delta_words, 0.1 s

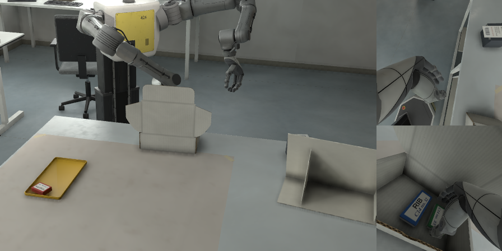R -94 934 1825, 0 100 0, -15 0 -99, 80, tips 11 4 134, 25 98 135, 6 101 136, -11 98 131. L 224 775 2021, -34 78 -53, -75 -56 -35, 24, tips 15 -30 134, 25 -71 136, 6 -71 135, -11 -71 131. Base. Camera 975, 1 44 90, 100 -3 0

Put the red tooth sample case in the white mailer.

R left 2 up 51 away 2 tipaway 0 close 19t502511500i500490500m500489500r500489500 L away 1 tipaway 0 close 1t500501500i500499500m500501500r500499500 B500500500
